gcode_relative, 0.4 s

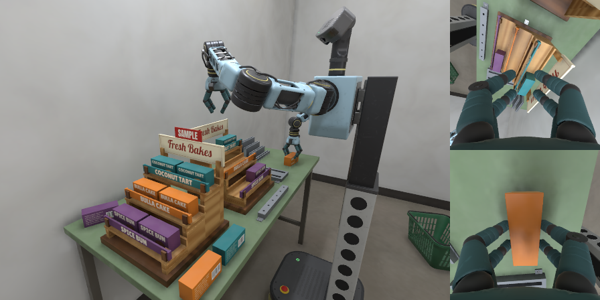R 306 -377 35, 0 0 -100, -99 11 0, 42, tips 18 -29 130, 19 29 131, -19 29 131, -19 -29 131. L 444 279 408, 9 -22 -97, 93 38 0, 28, tips 19 22 131, 19 -22 131, -19 -22 131, -19 22 131. Base. Camera -95 1050 532, 52 -80 -31, -84 -55 0

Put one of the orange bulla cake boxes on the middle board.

T1 G91 G1 X10.3 Y28.1 Z64.8 A0.2 B-0.8 C0.5 S27.3
T2 G91 G1 X-0.4 Y-0.2 Z0.2 A0.0 B0.0 C0.0 S27.1
